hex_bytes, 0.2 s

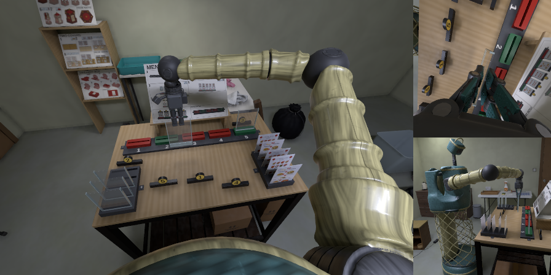R -127 477 599, 0 100 0, -17 0 99, 7. Base. Head -19 44. Camera 672, 0 69 72, 100 0 0

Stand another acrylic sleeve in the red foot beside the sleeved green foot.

57892A804800800800FFF800800800800800
